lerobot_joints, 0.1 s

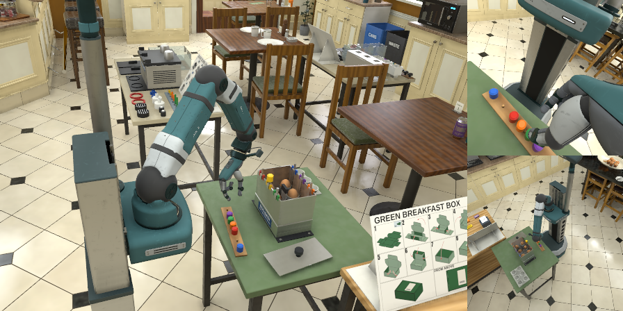R joints -37 41 104 70 -146, 375 197 139, 17 -30 -94, -98 -17 -12, 18, tips 15 23 124, 16 70 125, 6 43 74. Torso joints 677. Base. Camera -90 -942 1033, 32 80 -51, 94 -34 5
{"j1.pos": -36.8, "j2.pos": 41.1, "j3.pos": 103.6, "j4.pos": 69.8, "j5.pos": -145.9, "grip.pos": 19, "thumb_x.pos": 15.5, "thumb_y.pos": 23.2, "thumb_z.pos": 124.0, "index_x.pos": 15.6, "index_y.pos": 70.2, "index_z.pos": 125.5, "middle_x.pos": 6.3, "middle_y.pos": 43.2, "middle_z.pos": 74.1, "t1.pos": 677.5, "forward.pos": 0.0, "left.pos": 0.0, "turn_left.pos": 0.0}

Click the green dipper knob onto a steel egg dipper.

{"j1.pos": -37.1, "j2.pos": 48.4, "j3.pos": 100.9, "j4.pos": 69.4, "j5.pos": -154.6, "grip.pos": 19, "thumb_x.pos": 15.3, "thumb_y.pos": 23.3, "thumb_z.pos": 124.0, "index_x.pos": 15.5, "index_y.pos": 70.2, "index_z.pos": 125.5, "middle_x.pos": 6.1, "middle_y.pos": 43.5, "middle_z.pos": 73.7, "t1.pos": 677.5, "forward.pos": 0.2, "left.pos": 0.0, "turn_left.pos": 0.0}
